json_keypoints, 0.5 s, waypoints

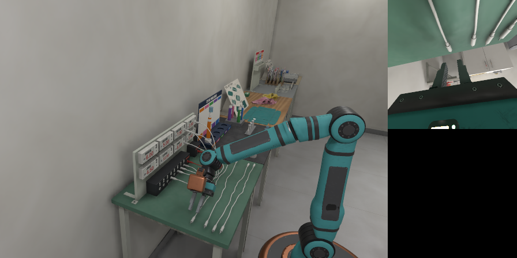R 622 165 59, 16 71 -69, -98 21 0, 24. Base. Camera 470 1011 795, 18 -90 -39, -97 -22 5
{"arm": {"points": [603.5, 79.7, 141.8, 644.0, 160.1, 59.3, 600.6, 169.5, 59.3]}, "base": [0.0, 0.0, 0.000]}

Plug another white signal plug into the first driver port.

{"arm": {"points": [605.9, 77.3, 95.9, 644.7, 159.0, 14.0, 601.1, 167.7, 14.1]}, "base": [0.2, 0.0, 0.000]}
